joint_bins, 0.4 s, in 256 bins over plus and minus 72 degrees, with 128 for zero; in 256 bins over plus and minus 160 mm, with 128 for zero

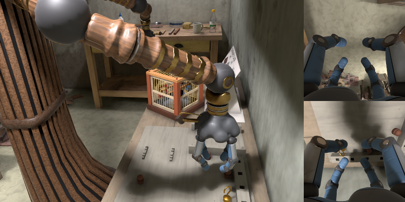R joints 56 82 -117 81 86 -62 -8, 700 -448 125, 0 1 -100, 81 58 0, 53, tips 0 -36 179, 36 0 179, 0 37 178, -36 0 179. L joints 40 67 93 53 -73 -74 36, 366 939 104, 0 1 -100, 67 -74 -1, 60, tips 0 40 179, 39 0 179, 0 -40 179, -40 0 179. Torso joints 487. Camera 584 -1123 673, -9 89 -44, 100 7 -7

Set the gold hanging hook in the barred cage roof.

128 123 128 114 130 129 112 70 128 128 128 128 128 128 128 128 128 128 128 128 128 128 128 128 128 128 128 79 128 128 128 128 128 128 128 128 128 128 128 128 127
